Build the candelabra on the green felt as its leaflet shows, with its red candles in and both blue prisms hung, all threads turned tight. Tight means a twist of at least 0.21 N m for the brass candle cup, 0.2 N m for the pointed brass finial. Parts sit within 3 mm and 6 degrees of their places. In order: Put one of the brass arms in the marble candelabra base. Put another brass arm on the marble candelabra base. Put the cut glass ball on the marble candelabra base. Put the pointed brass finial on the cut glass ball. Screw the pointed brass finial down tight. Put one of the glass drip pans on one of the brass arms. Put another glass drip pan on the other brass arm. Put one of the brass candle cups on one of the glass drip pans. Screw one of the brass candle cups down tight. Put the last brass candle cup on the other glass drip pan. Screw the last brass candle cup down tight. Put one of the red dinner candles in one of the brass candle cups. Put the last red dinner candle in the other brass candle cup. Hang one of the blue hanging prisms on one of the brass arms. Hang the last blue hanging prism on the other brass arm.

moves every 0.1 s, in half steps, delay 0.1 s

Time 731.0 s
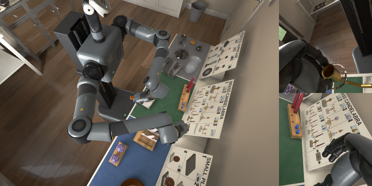C563 R546694290499600500589501546060t516508624i527585624m506585625r487540566e438635278 L499701339502600505600498504011t515466622i526431625m506445621r486457556e530647421

hold
L500500504t506476491i498527491m500502500
hold
hold
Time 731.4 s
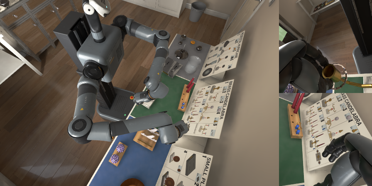C563 R546694291499600500589501546060t516508624i527585624m506585625r487540566e438635278 L499701339501600505600499504010t516466622i525432625m506448619r486457556e530647421

L499500502500500500500
hold
hold
hold
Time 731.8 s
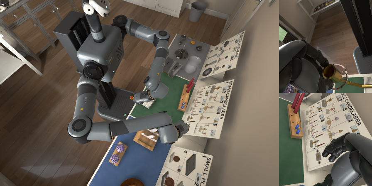C563 R546694291499600500589501546060t516508624i527585624m506585625r487540566e438635278 L498701339501600505600499504009t516467623i525432626m506450619r486457556e529647420

L503502508502496496500t504484495i499516496
L508504512502490494500t501497499i500503499
L508504512502482496500t500501500i500499500m500499500
L506504511502472496500t501502500m500498500
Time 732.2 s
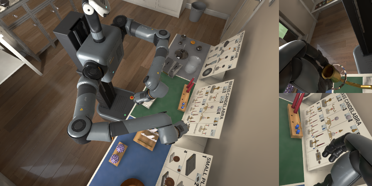C563 R546694290499600500589501546060t516508624i527585624m506585625r487540566e438635278 L499701340502600506600497509011t515467623i526430626m506450619r486457556e530647422

R502500505 L505504509500444496500t502502500i500499500m500497500e521486548
L503504508500418496500t502503500m500497500e525472569
L501502507497406497500t501507500i500496499m500487503r500501503
R501498503 L500502504497406497500t501509500m500483504r500501505e512444564
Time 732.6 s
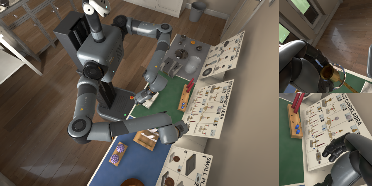C563 R546694291499600500589501546060t516508624i527585624m506585625r487540566e438635278 L500701341502600507585494553018t516471623i526428626m506445619r486457556e534643431

L498502504496412498500t501506501i500498499m500482505r500501505e499420548
R499498497 L497500501497418497500t501502501i500502500m500488504r500501506
L496498500497422497500i500504500m500498502r500501505e493452521
R498500499 L496498500496424498500t500499500m500503500r500501504e508522521
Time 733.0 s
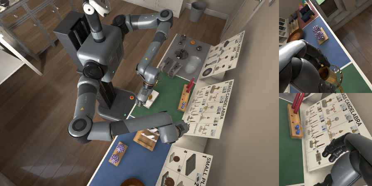C563 R546693291499600500589501546060t516508624i527585624m506585625r487540566e438635278 L500701341500600507537493593035t517478624i526427625m506426625r487459563e534629441

L498498499494422499500e515562515
L500498500494416498500r500500501
R500500500 L498498499495416496500
L497498497495444496500
